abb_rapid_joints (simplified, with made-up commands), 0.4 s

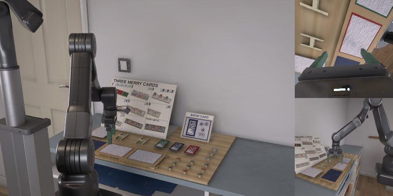R joints -27 43 88 0 49 93, 533 166 66, 0 0 -100, -91 -41 0, 109. Torso joints 486. Base. Camera -761 -711 756, 85 44 -30, 46 -89 -2
MoveAbsJ [-26.9,43.1,87.9,-0.1,49.1,92.8], v10, fine, tool0;
g_MoveTo 109.0;
Set_torso [485.8];
Set_base [0.0,0.0,0.0];

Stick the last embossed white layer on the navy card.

MoveAbsJ [-28.9,46.9,79.1,0.2,54.0,77.3], v150, fine, tool0;
Set_base [0.0,0.2,0.0];
